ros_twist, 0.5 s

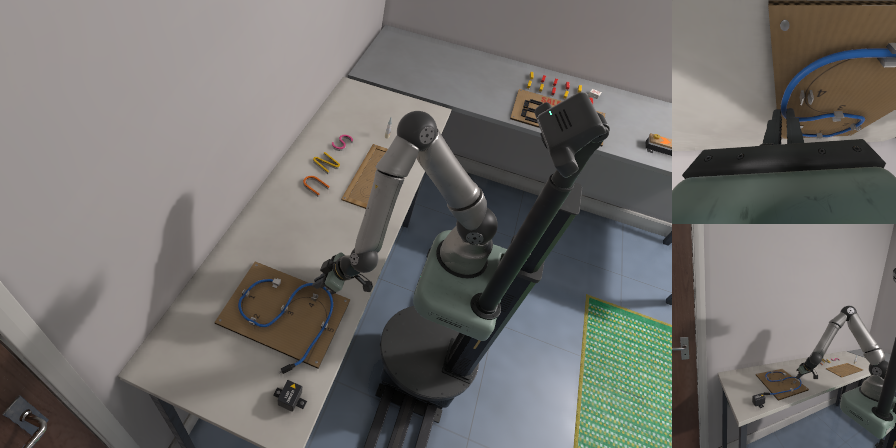R 419 281 48, 55 5 -83, -10 100 0, 7. Base. Camera 138 1029 1276, 20 -61 -76, -92 -39 7

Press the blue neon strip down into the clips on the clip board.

twist: {linear: {x: -0.056, y: 0.062, z: 0.006}, angular: {x: -0.01, y: -0.01, z: -0.69}}
gripper: {position: 0.000}
cmd_vel: {linear: {x: 0.000, y: 0.000}, angular: {z: 0.000}}
